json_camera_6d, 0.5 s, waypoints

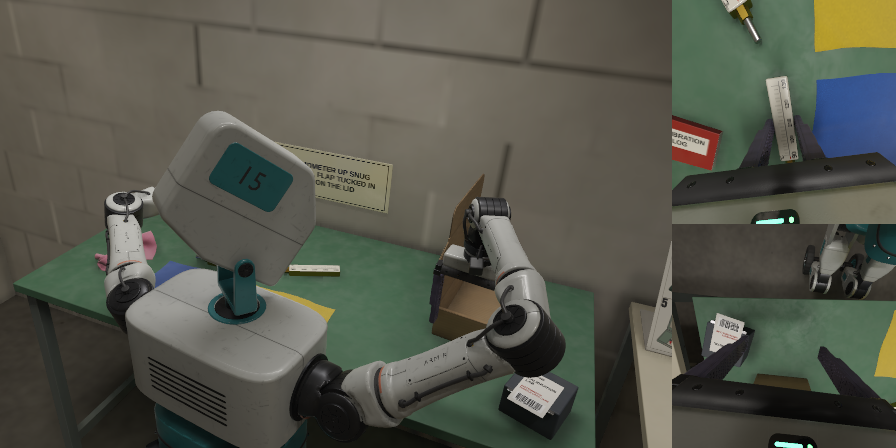R 265 210 1126, -5 88 47, -87 -27 42, 128. L -313 114 1645, -5 88 47, -30 44 -85, 38. Camera 901, 5 -88 -47
{"right": {"position": [0.265, 0.210, 1.126], "rotation": [-0.494, 0.385, -0.780, -0.868, -0.271, 0.417], "gripper": 0.128}, "left": {"position": [-0.313, 0.114, 1.645], "rotation": [0.953, 0.184, -0.242, -0.300, 0.436, -0.849], "gripper": 0.038}}

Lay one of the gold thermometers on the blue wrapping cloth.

{"right": {"position": [0.265, 0.210, 1.126], "rotation": [-0.494, 0.385, -0.780, -0.868, -0.271, 0.417], "gripper": 0.128}, "left": {"position": [-0.314, 0.107, 1.640], "rotation": [0.953, 0.184, -0.241, -0.299, 0.436, -0.849], "gripper": 0.030}}
